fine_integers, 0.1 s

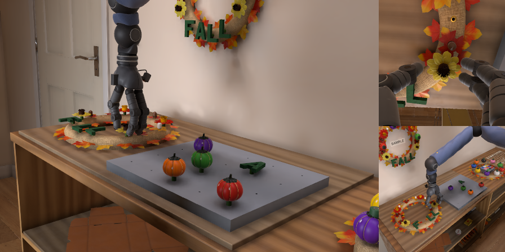R 771 -70 79, -4 1 -100, -31 -95 0, 66, tips 0 -45 177, 15 43 178, -15 44 178. Camera -162 -802 372, 85 47 -24, 49 -87 3
77105,-6991,7887,-30981,4927,670,6611,0,-4527,17699,1517,4316,17828,-1517,4352,17823

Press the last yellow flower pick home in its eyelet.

76969,-6910,10084,-30987,4933,687,6681,0,-4562,17702,1517,4358,17833,-1517,4393,17827
